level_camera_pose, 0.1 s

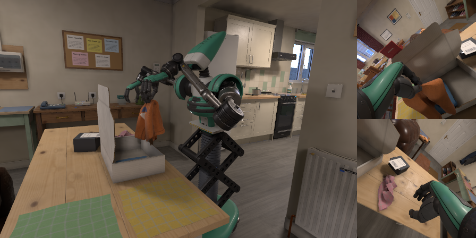R -301 164 1316, 1 100 1, -89 1 -46, 34, tips 15 22 125, 21 71 125, 4 71 125, -12 71 122, -27 73 110. L -135 103 869, -18 98 -9, 87 20 45, 0, tips 15 -37 125, 22 -49 125, 8 -50 126, -12 -47 122, -27 -49 109. Base. Camera 1205, 1 21 98, 100 -3 0
R425541579501600501411501454034t500500500i500500500m500500500r500500500l500500500 L466526467482598491587520545000t500500500i500500500m500500500r500500500l500500500 B500500500

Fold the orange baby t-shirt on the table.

R425541579501600501411501454033t500499499i500501500 Lt506462479i497521490m496512493
